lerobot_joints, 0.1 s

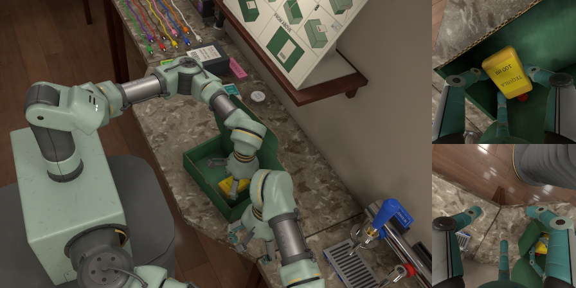R joints 89 43 -75 125 -128 127 127, 398 -182 140, 1 0 -100, -1 100 0, 87, tips 0 -52 147, 45 26 147, -44 26 147. L joints 83 18 -85 102 -134 115 148, 461 30 54, 0 0 -100, -23 97 0, 60, tips 0 46 147, 27 -21 145, -27 -21 145. Torso joints 313. Base. Camera 67 -538 1075, 30 56 -77, 91 -40 7
{"right_j1.pos": 88.7, "right_j2.pos": 43.4, "right_j3.pos": -75.4, "right_j4.pos": 125.1, "right_j5.pos": -128.4, "right_j6.pos": 126.9, "right_j7.pos": 126.6, "right_grip.pos": 61, "right_thumb_x.pos": 0.0, "right_thumb_y.pos": -52.1, "right_thumb_z.pos": 147.1, "right_index_x.pos": 44.6, "right_index_y.pos": 25.5, "right_index_z.pos": 146.6, "right_middle_x.pos": -44.4, "right_middle_y.pos": 26.0, "right_middle_z.pos": 146.8, "left_j1.pos": 83.1, "left_j2.pos": 18.3, "left_j3.pos": -85.2, "left_j4.pos": 102.0, "left_j5.pos": -134.0, "left_j6.pos": 114.8, "left_j7.pos": 148.4, "left_grip.pos": 42, "left_thumb_x.pos": 0.0, "left_thumb_y.pos": 46.0, "left_thumb_z.pos": 146.8, "left_index_x.pos": 26.7, "left_index_y.pos": -20.6, "left_index_z.pos": 145.0, "left_middle_x.pos": -26.6, "left_middle_y.pos": -20.8, "left_middle_z.pos": 145.1, "t1.pos": 312.8, "forward.pos": 0.0, "left.pos": 0.0, "turn_left.pos": 0.0}

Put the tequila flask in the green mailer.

{"right_j1.pos": 88.7, "right_j2.pos": 43.4, "right_j3.pos": -75.4, "right_j4.pos": 125.1, "right_j5.pos": -128.4, "right_j6.pos": 126.9, "right_j7.pos": 126.6, "right_grip.pos": 62, "right_thumb_x.pos": 0.0, "right_thumb_y.pos": -51.9, "right_thumb_z.pos": 147.1, "right_index_x.pos": 45.0, "right_index_y.pos": 25.6, "right_index_z.pos": 146.6, "right_middle_x.pos": -44.7, "right_middle_y.pos": 26.3, "right_middle_z.pos": 146.8, "left_j1.pos": 80.7, "left_j2.pos": 18.3, "left_j3.pos": -86.2, "left_j4.pos": 101.6, "left_j5.pos": -135.8, "left_j6.pos": 112.9, "left_j7.pos": 149.0, "left_grip.pos": 32, "left_thumb_x.pos": 0.0, "left_thumb_y.pos": 27.8, "left_thumb_z.pos": 143.4, "left_index_x.pos": 19.7, "left_index_y.pos": -11.4, "left_index_z.pos": 142.0, "left_middle_x.pos": -18.9, "left_middle_y.pos": -11.4, "left_middle_z.pos": 142.1, "t1.pos": 312.8, "forward.pos": 0.0, "left.pos": -0.2, "turn_left.pos": 0.0}
